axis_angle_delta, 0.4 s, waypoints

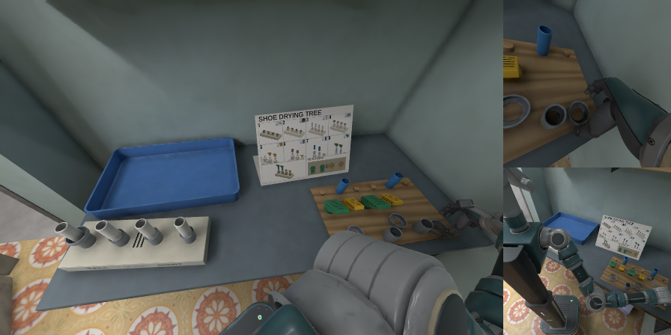R -72 -755 877, 8 2 -100, 29 -96 0, 74, tips 15 2 124, 24 91 126, 6 91 126, -10 40 66, -21 39 60. Base. Head -37 48. Camera 111 -54 1475, 53 -40 -75, -60 -80 0

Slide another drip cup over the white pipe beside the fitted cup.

position: 0.0 0.2 -3.4; gripper: 7.4; thumb: 0.0 0.0 0.0; index: 0.0 -0.1 0.0; middle: 0.0 0.0 0.0; ring: 0.0 0.0 0.0; little: 0.0 0.0 0.0
